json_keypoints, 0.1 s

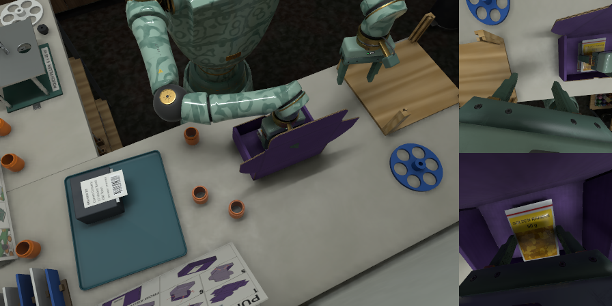R 534 -29 45, 4 0 -100, -2 -100 0, 80. L 519 187 211, 14 0 -99, -36 -93 -6, 70. Camera 851 -346 907, -36 18 -92, 42 91 1
{"right": {"points": [528.9, -28.4, 164.8, 534.7, 21.3, 44.9, 532.8, -78.3, 44.9]}, "left": {"points": [502.0, 186.2, 329.7, 503.1, 144.8, 208.4, 535.4, 228.7, 213.5]}}

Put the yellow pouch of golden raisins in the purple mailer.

{"right": {"points": [528.4, -28.6, 165.2, 534.4, 29.2, 45.3, 532.2, -86.5, 45.3]}, "left": {"points": [502.0, 185.7, 329.6, 503.1, 144.5, 208.2, 535.5, 228.4, 213.5]}}
